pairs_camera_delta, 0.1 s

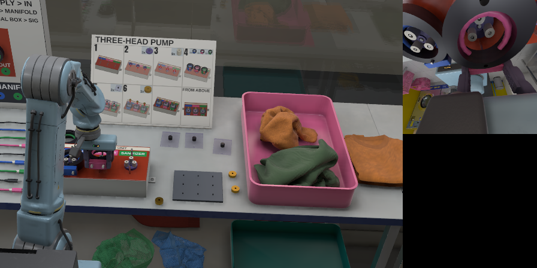R -318 84 1603, -5 89 46, 100 4 4, 49. Camera 1177, 5 -79 -61

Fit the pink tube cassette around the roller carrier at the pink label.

position x=+0 y=+3 z=+2 rotation rx=+0.0 ry=+0.1 rz=+0.0 grip=-9
